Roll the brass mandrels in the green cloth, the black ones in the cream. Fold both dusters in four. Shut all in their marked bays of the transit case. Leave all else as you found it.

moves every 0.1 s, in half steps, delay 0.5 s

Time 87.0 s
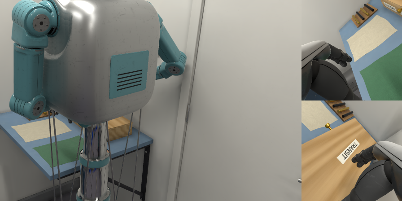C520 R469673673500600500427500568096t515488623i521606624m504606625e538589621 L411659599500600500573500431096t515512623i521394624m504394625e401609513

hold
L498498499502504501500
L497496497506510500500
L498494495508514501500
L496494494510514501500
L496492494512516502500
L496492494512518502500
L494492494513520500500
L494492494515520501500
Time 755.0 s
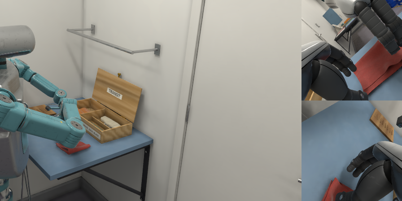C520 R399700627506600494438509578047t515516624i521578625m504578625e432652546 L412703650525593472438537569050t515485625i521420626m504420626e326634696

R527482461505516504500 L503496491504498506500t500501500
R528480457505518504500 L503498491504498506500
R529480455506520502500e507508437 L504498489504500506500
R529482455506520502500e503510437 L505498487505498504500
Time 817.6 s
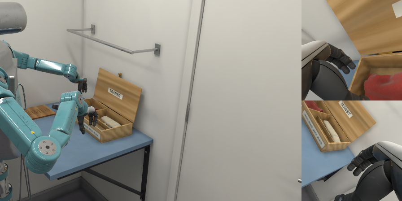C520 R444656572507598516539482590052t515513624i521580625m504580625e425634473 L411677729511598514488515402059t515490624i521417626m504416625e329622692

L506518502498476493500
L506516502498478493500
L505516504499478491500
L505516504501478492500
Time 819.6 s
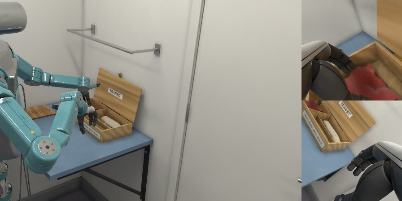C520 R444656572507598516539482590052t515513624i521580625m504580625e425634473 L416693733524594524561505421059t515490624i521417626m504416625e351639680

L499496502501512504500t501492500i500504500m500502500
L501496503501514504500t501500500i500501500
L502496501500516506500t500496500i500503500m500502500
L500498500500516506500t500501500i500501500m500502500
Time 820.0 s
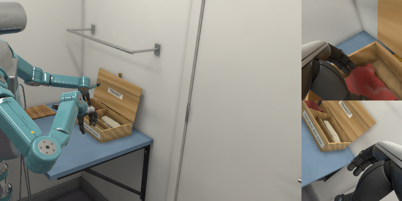C520 R444656572507598516539482590052t515513624i521580625m504580625e425634473 L416693733524594524562504422059t515490624i521417626m504416625e352639680

L499498502500516506500
L501496503500518506500
L501496503500518506500
L501498503500518506500
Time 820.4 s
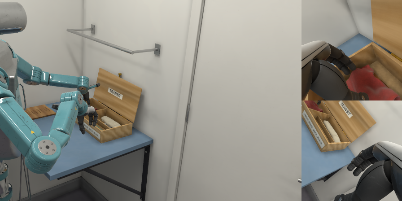C520 R444656572507598516539482590052t515513624i521580625m504580625e425634473 L416693733523595522554507416050t516485624i521420626m504418625e350638681

L500498500501520509500e487486512
L502498501501520509500
L501498503500520506500
L501498503500522506500
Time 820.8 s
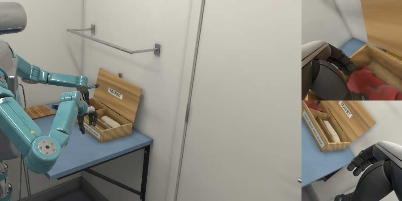C520 R444656572507598516539482590052t515513624i521580625m504580625e425634473 L416692733521596520542509410049t515485624i521421626m504420625e347637682

L499498502501522509500
L502500501499522508500
L502500501499522508500
L501498503501522509500
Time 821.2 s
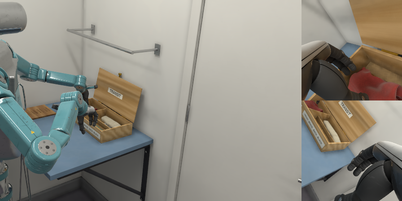C520 R444656572507598516539482590052t515513624i521580625m504580625e425634473 L417692734518597517528512405049t515485624i521421626m504420625e345635684

L501498503501524509500
L499500502499524508500
L499500502499524508500
L502500501499524508500
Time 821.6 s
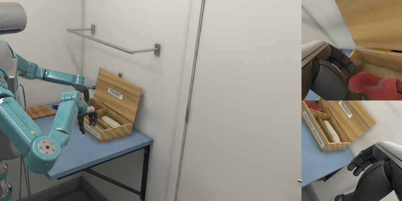C520 R444656572507598516539482590052t515513624i521580625m504580625e425634473 L417692734514598515510513401049t515485624i521421626m504420625e342633686

L502500501500524506500
L501500503499524504500
L499502502499524502500
L499502502499524502500
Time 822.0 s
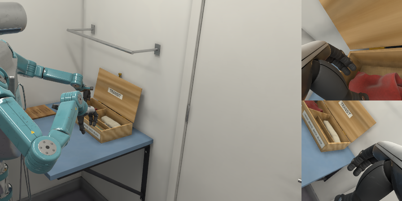C520 R444656572507598516539482590052t515513624i521580625m504580625e425634473 L417692734510599513492514401049t515485624i521421626m504420625e340631687

L501502503499526502500
L501502503499524504500
L499504502499524504500
L499504502499524502500
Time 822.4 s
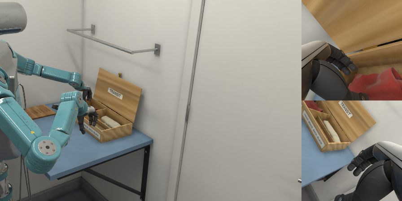C520 R444656572507598516539482590052t515513624i521580625m504580625e425634473 L417692734508599511473513404049t515485624i521421626m504420625e337628689

L499506502499524502500
L501506503499522504500
L501506503499522504500
L502508501499522502500
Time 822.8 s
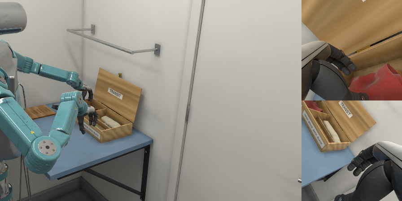C520 R444656572507598516539482590052t515513624i521580625m504580625e425634473 L417692735508599509456511411049t515485624i521421626m504420625e335626690

L502508501499520502500
L499508502499520502500
L499508502499520502500
L502508501499518502500
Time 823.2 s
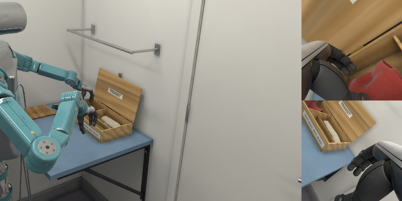C520 R444656572507598516539482590052t515513624i521580625m504580625e425634473 L417693735507600507441509420049t515485624i521421626m504420625e333624691

L502510501499514502500
L500514500499510502500
L500524500499506502500
L500536500
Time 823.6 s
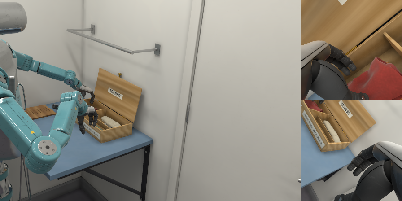C520 R444656572507598516539482590052t515513624i521580625m504580625e425634473 L417695735506600505429508430049t515485624i521421626m504420625e333623692

L500540500
L500538500
L500522500
L500508500
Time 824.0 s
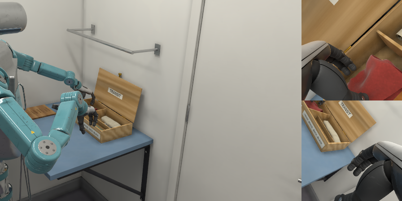C520 R444656572507598516539482590052t515513624i521580625m504580625e425634473 L417698735505600505422507438049t515485624i521421626m504420625e334623692

hold
hold
L500502500
L500504500
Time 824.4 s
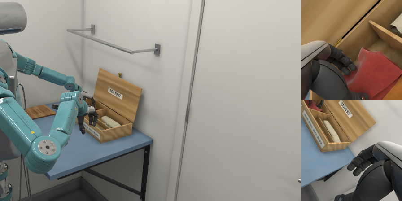C520 R444656572507598516539482590052t515513624i521580625m504580625e425634473 L417706735504600504422506438049t515485624i521421626m504420625e337627689

L500506500
hold
hold
L500502500
hold
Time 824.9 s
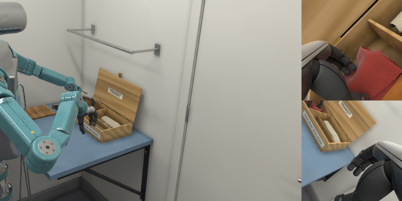C520 R444656572507598516539482590052t515513624i521580625m504580625e425634473 L417707735505600504422506438049t515485624i521421626m504420625e338628689

Lm500501501
Lt500498500i500502500m500502501
Lt500495500i500505500m500505500
Lm500506500
Lt500496500i500506500m500506500
Lt500496500i500506500m500505500
Lt500496500i500506500m500505500
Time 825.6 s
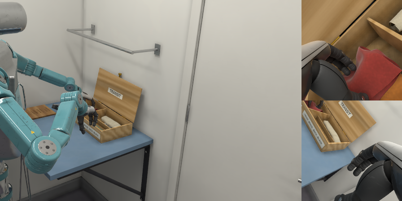C520 R444656572507598516539482590052t515513624i521580625m504580625e425634473 L417707735505600504422506438049t515485624i521421626m504421625e338628689

Lt500496500i500506500m500506500
Lt500496500i500506500m500505500
Lt500495500i500506500m500505500
Lt500495500i500506500m500506500
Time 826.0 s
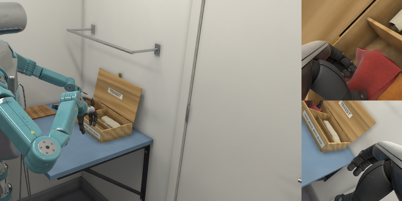C520 R444656572507598516539482590052t515513624i521580625m504580625e425634473 L417707735504600504422506438039t515481624i521427626m504427626e338628689

Lt500495500i500506500
Lt500495500i500507500m500506500
Lt499494500i500507500m500506500
Lt499495500i500507500m500506500
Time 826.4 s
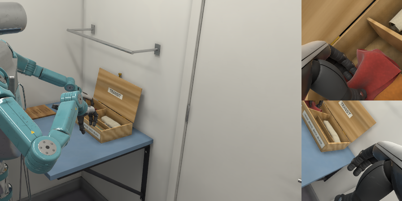C520 R444656572507598516539482590052t515513624i521580625m504580625e425634473 L417707735505600504422506438028t516477625i521434626m504433626e338628689

Lt500494500i500507500m500506500
Lt500494500i500508499m500506500
Lt500493499i500509498m500506499
Lt500492499m500507499
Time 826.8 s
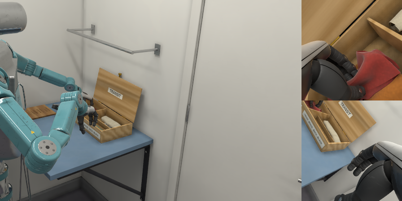C520 R444656572507598516539482590052t515513624i521580625m504580625e425634473 L417707735505600504422506438016t516471625i521441626m504440626e338628689

Lt500496499i500504499m500508499
Lt500491498i499507498m500504498
Lt501484495i498511496m500506496
Lt501478493i498514494m501507495
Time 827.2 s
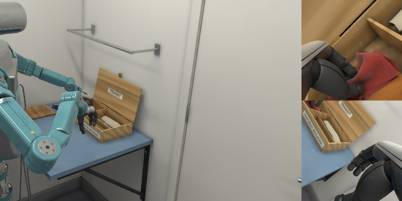C520 R444656572507598516539482590052t515513624i521580625m504580625e425634473 L417707735505600504422506438007t515468625i521447627m504445627e338628689

hold
hold
hold
hold
hold
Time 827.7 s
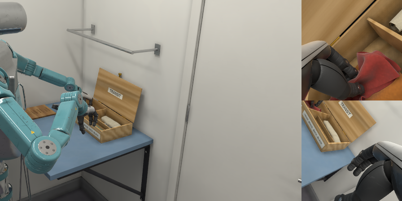C520 R444656572507598516539482590052t515513624i521580625m504580625e425634473 L417707735505600504422506438004t515468626i522448626m504448627e338628689

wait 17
L500496500
L500492500
L500490500
L500486500
L498484499
L498482499
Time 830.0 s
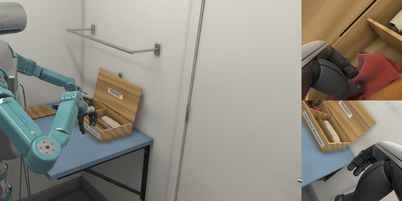C520 R444656572507598516539482590052t515513624i521580625m504580625e425634473 L417707735505600504422506438004t515467625i523449626m505448626e338628689

L501484498e495484509
L500484500
L500484500
L498484499
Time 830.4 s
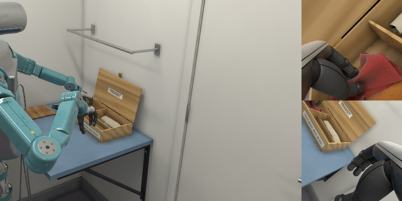C520 R444656572507598516539482590052t515513624i521580625m504580625e425634473 L417705735504600504422506438003t515467625i523449626m505448626e337627690

L498486499
L500490500
L501494498
hold
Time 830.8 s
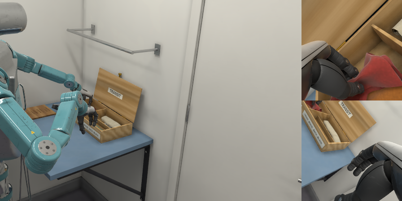C520 R444656572507598516539482590052t515513624i521580625m504580625e425634473 L417702735504600505422506438003t515467625i523449626m505448626e336624691

hold
hold
hold
hold
